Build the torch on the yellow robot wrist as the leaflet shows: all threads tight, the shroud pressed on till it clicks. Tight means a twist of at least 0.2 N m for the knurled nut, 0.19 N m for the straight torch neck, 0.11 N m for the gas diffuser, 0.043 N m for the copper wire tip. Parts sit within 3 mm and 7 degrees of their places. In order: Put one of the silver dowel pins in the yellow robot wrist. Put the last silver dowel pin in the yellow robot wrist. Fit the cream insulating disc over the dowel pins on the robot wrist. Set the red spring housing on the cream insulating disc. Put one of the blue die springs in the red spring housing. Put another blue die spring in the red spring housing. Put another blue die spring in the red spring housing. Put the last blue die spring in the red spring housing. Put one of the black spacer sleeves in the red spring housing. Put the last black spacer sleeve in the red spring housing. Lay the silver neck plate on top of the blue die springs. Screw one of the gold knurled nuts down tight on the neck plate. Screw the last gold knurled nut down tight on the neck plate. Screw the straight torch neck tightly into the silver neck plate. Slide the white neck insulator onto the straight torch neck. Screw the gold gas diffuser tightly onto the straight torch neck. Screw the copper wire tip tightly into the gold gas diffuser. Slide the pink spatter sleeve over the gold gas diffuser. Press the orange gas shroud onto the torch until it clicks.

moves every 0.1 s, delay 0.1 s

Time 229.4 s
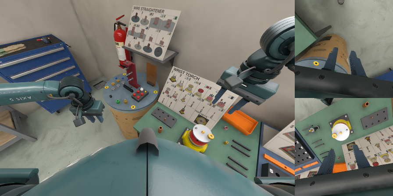C549 R566570300500600500438501578044e628538265 L438608309499600500400499500030e374535274 E500549

R518505543500499500500
R521506550
R521506550500498500500
R522506549
R522506550501499499500
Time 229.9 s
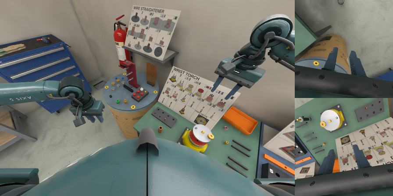C549 R574572320500600499436501577044e625540270 L438608309499600500400499500030e374535274 E500549

R521506551501499499500
R521505550501498500500
R521505550
R521506550
R521506551501499499500
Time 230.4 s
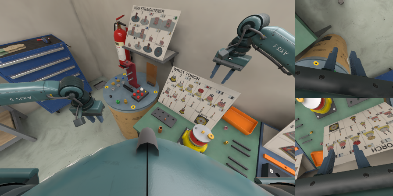C549 R587575348500600498435501576044e617541283 L438608309499600500400499500030e374535274 E500549

R520505550501498499500
R517504542
R514503533502499499500
R513503530
R511503528
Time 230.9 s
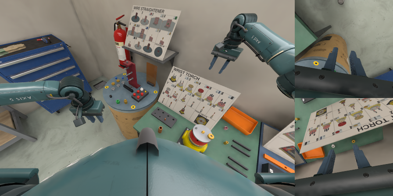C549 R597578371500600499433501574044e600537298 L438608309499600500400499500030e374535274 E500549

R508502521
R504500511501499499500
R502499504
hold
hold
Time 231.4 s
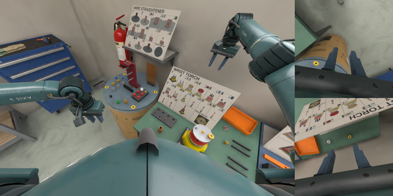C549 R601579380501600500432501574044e583531307 L438608309499600500400499500030e374535274 E500549

hold
hold
hold
B499501500
B495505500
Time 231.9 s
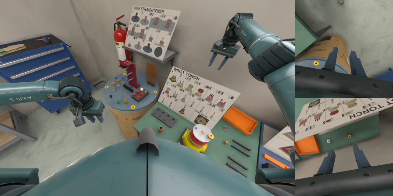C549 R601579380501600500432501574044e583531307 L438608309499600500400499500030e374535274 E500549

B491508500
B491507500
hold
hold
hold
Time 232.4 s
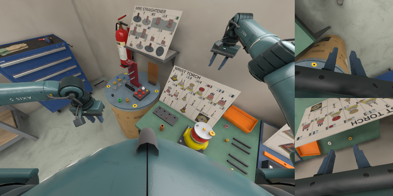C549 R601578380501600500432501574044e583531308 L438608309499600501400499500030e374535274 E500549

hold
hold
hold
hold
hold
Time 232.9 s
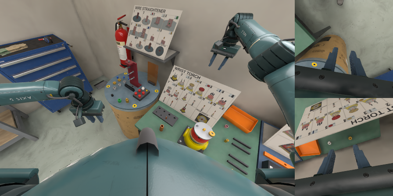C549 R601579380501600500432501574044e583531307 L438608309499600500400499500030e374535274 E500549

R501500499
R502500498 B500500501
R504500498500501500500 B500500503
R505500497 B500500504
R505500496500501500500 B500500505
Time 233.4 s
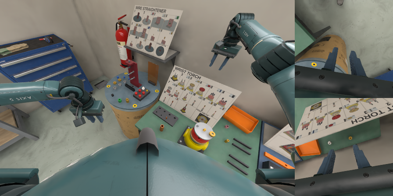C549 R602579379501600500433501574044e585532306 L438608309499600500400499500030e374535274 E500549

R506500496 B500500506
R508500495500501500500 B500500507
R509500494500502500500 B501500508
R510500493500502500500 B501500509
R511500492500502500500 B500500510
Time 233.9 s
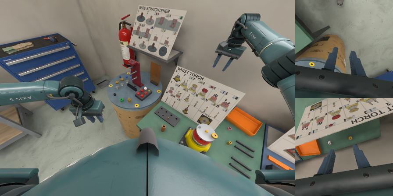C549 R606579376501600500435501576044e592533303 L438608309499600500400499500030e374535274 E500549

R512500491500502500500 B500500511
R513500490500503500500 B500501512
R514500490500503500500 B501501512
R514500489500503500500 B501500513
R516500487500503501500 B500500515
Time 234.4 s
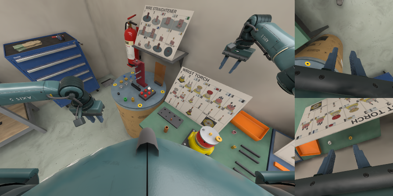C549 R613579371501600500439501579044e601535297 L438608309499600500400499500030e375535274 E500549

R517500486500503501500 B500500516
R517499485500503500500 B501500516
R517500485500503500500 B501500517
R518501485499504500500 B500500518
R519500483499504500500 B500500519
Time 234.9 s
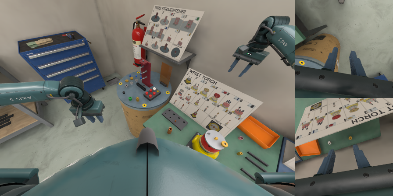C549 R622579363501600500443500582044e610537289 L438608309499600500400499500030e375535275 E500549

R519500482500504500500 B501501519
R520500481500504500500 B501501520
R520500481500504500500 B501500521
R520500479500504500500 B501500521
R520500478500504500500 B501500522
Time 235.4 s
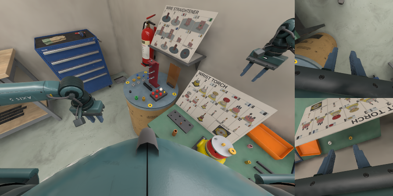C549 R633579352501600500450501587044e619538280 L438608309499600500400499500030e375535275 E500549

R520500478500505500500 B500500522
R520500478500505500500 B500500523
R520500476500504500500 B501501523
R520500475500504500500 B501501523
R520500475500505500500 B501500524
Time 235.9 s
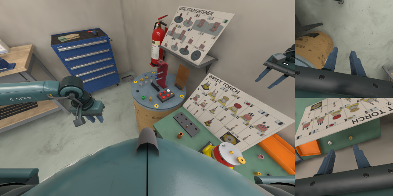C549 R644579340501600500458501591044e626538268 L438608309499600500400499500030e375535275 E500549

R519500475500505500500 B501500524
R519500474500505500500 B501500524
R519500473500505500500 B501501524
R518500473500505501500 B501501525
R518500472499505501500 B501500525
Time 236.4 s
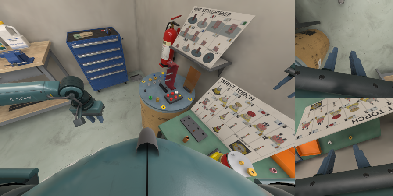C549 R655579325501600500467500594044e631538254 L438608309499600500400499500030e375535275 E500549

R518500472499505500500 B501500524
R517500471500505500500 B500500524
R516500471500505500500 B500501524
R515500471500505500500 B501501525
R515500472500505500500 B501500525
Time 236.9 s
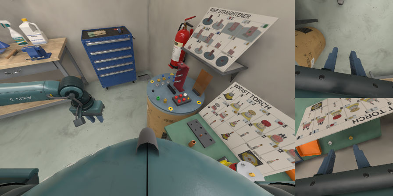C549 R664579309501600500476500597044e634535241 L438608309499600500400499500030e375535275 E500549

R514500472500505500500 B501500524
R514500471500505500500 B501500523
R513500471500504500500 B501500523
R512500472500504500500 B501500523
R511500472500505500500 B501501523
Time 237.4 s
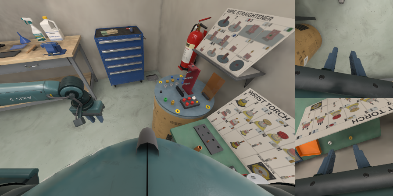C549 R672579293501600500485500599044e634532228 L438608309499600500400499500030e375535275 E500549

R511500472499505500500 B500501522
R510500473499504500500 B500500521
R509500473500504500500 B501500521
R509500474500504500500 B501500521
R508500475500504500500e496500483 B501500520
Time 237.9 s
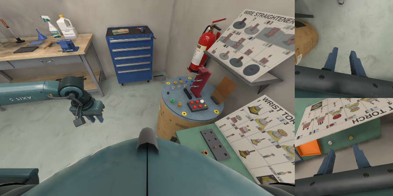C549 R677579278501600499493501600044e632528218 L438608309499600500400499500030e375535275 E500549

R507500475500504500500e496500484 B501501519
R507500476500504500500 B501501518
R506500477500503500500 B500500517
R505500478500503500500 B500500517
R505500479500503500500 B500500516
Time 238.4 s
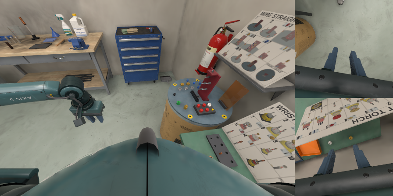C549 R681579264501600499500501600044e629527209 L438608309499600500400499500030e375535275 E500549

R505500481500503500500 B501500515
R504500481500503500500 B501500514
R504500482500503500500 B501500514
R503500484500503500500 B500500513
R503500485500502500500 B500501512
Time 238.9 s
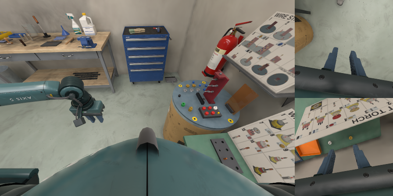C549 R683579254501600499506500600044e627526203 L438608309499600500400499500030e375535275 E500549

R502500486500502500500 B500501510
R502500488500502500500 B500500509
R502500489500502500500 B500500509
R502500490 B501500508
R501500491499501500500 B501500506
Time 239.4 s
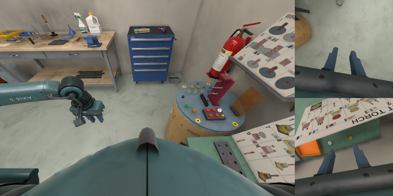C549 R684579247501600500510500599044e625525200 L438608309499600500400499500030e374535274 E500549

R501500493e499504497 B500500505
R501500494500501500500e499503497 B500500505
R501500496
R500500497 B500500502
hold
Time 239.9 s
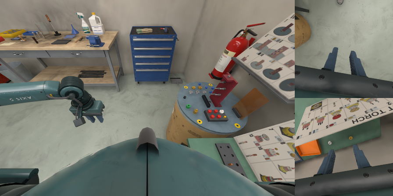C549 R684579243501600499511501599044e624525198 L438608309499600500400499500030e374535274 E500549

R498500503 B500499501
R496500504 B500497500
R494500502 B500494500
R491500500 B500491500
R489501500 B500488500
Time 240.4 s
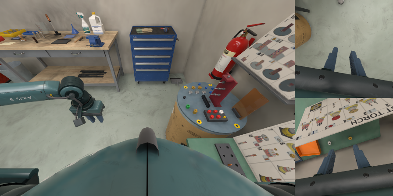C549 R682579244501600499511501599044e623525197 L438608309499600500400499500030e374535274 E500549

R488501499 B500487500
R487500500 B500486500
R486500500 B500486500
R487500500 B500487500
R489500500 B500489500
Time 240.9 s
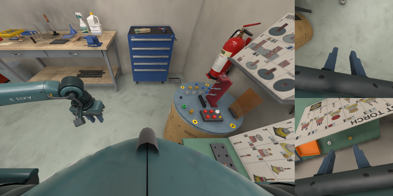C549 R675579244501600499511501599044e620524193 L438608309499600500400499499030e373535274 E500549

R490500500 B500491500
R493500500 B500494500
R496499500 B500497500
Re501504500
hold
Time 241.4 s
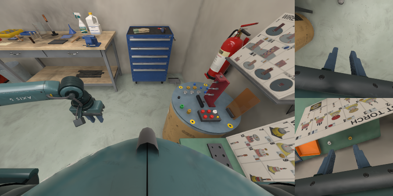C549 R671579244501600499511501599044e619523190 L438608309499600500400499500030e374535274 E500549

hold
hold
R516502504
R531503508
R536504510500499500500
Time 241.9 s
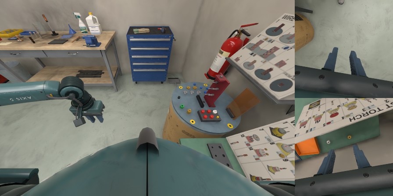C549 R676579245501600499511501599044e620524192 L438608309499600500400499500030e375535274 E500549

R534504509
R529503507
R523502506
R514501504
hold
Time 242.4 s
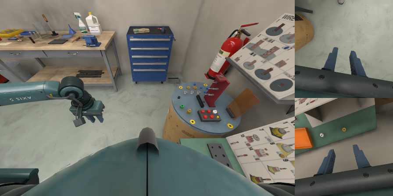C549 R691581249500600499510501599044e628527207 L438608309499600500400499500030e374535274 E500549

hold
hold
hold
Re499491501
Re498483502
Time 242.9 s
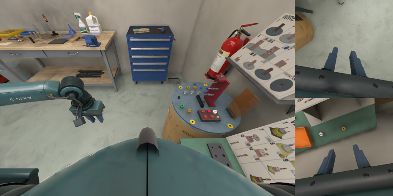C549 R692581249501600499510501599044e629527208 L438608309499600500400499500030e374535274 E500549

Re498481504
Re498482505
Re498481507
Re497481508
Re497482509
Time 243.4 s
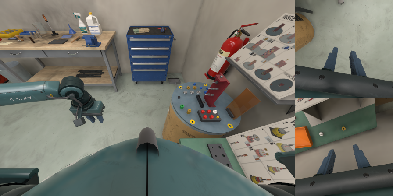C549 R692581249501600499510501599044e628517211 L438608309499600500400499500030e374535274 E500549

Re497483510
R500500501e497483511
Re497484512
Re497485513
Re497487514
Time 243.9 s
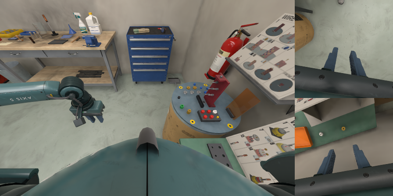C549 R692581249501600499510501599044e626507217 L438608309499600500400499500030e374535274 E500549

Re497487515
Re497488516
Re496489516
Re497491517
Re497492516
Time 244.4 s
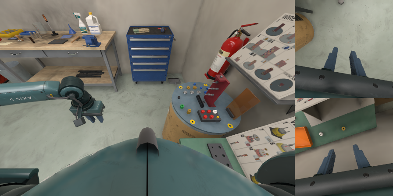C549 R692581249501600499511501599044e625500226 L438608309499600500400499500030e374535274 E500549

hold
hold
hold
R500503500e500502501 L500503500e500503500
R500510501e500509501 L500510500e500510500
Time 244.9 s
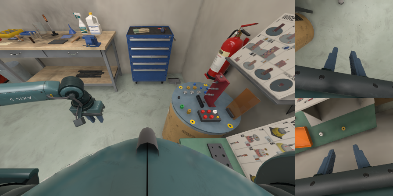C549 R692581249501600499511501599044e624499230 L438608309499600500400499500030e374535274 E500549

R500518500e500517500 L500518500e500516500
R500523500e500521500 L500523500e500521501
R500523500e500521500 L500523500e500521501
R500521500e500520500 L500521500e500520500
R500518500e499519500 L500517500e500519500
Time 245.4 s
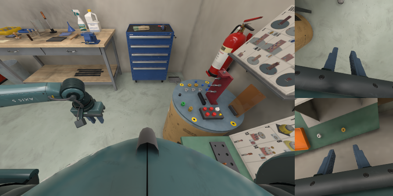C549 R692583249501600499511501599044e625498230 L438610309499600500400499499030e374535274 E500549

R500511500e498515500 L500511500e499516499
R500503500
hold
hold
hold
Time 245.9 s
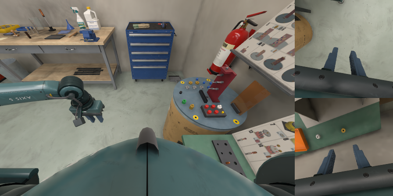C549 R692581249501600499511501599044e624498230 L438608309499600500400499500030e374535274 E500549

hold
R500519500
R500537499
R501544499
R501542499
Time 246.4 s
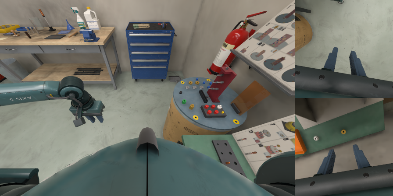C549 R692591249500600499510501599044e626502230 L438608309499600500400499500030e374535274 E500549

R501541500
R501541499
R501543499
R501542499
R500542499500499500500
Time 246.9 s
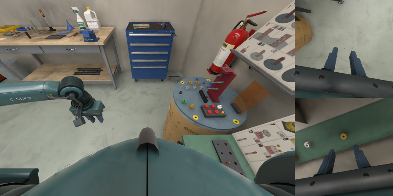C549 R692615249500600499510501599044e631517232 L438608309499600500400499500030e374535274 E500549

R499541500
R499537500
R499530500
R499517500
hold
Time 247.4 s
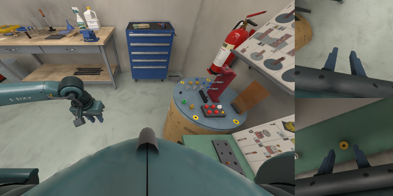C549 R692634249500600499509501600044e634533234 L438608309499600500400499500030e374535274 E500549

R501500499
hold
R500500500
R500501500
R500507501
R500514501
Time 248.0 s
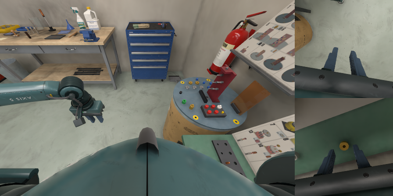C549 R692635248500600499509501600044e634534234 L438608309499600500400499500030e374535274 E500549

R500517501
R501516500
R500512500501501499500
R500508500
R500503500500500500500
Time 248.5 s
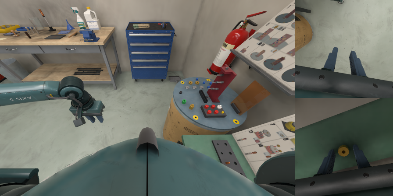C549 R692643249501600500510500599044e633542235 L438608309499600500400499500030e374535274 E500549

hold
R500500500
hold
R500500500500500500460
R500500500500500500460
R500500500500500500460
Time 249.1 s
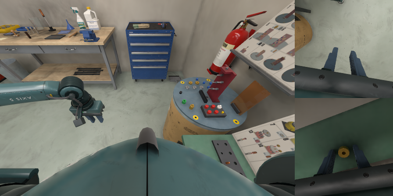C549 R692644249501600500510500599043e633543236 L438608309499600500400499500030e374535274 E500549

R500500500500500500466
hold
hold
hold
hold
R500490500
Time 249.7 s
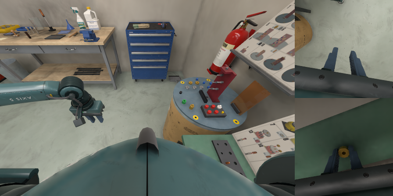C549 R692644249501600500510500599024e633543236 L438608309499600500400499500030e374535274 E500549

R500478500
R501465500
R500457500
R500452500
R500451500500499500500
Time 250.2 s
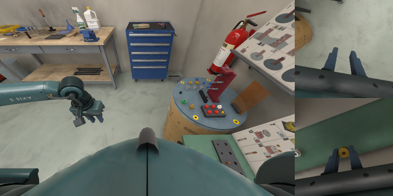C549 R692627249501600500510500599024e633529234 L438608309499600500400499500030e374535274 E500549

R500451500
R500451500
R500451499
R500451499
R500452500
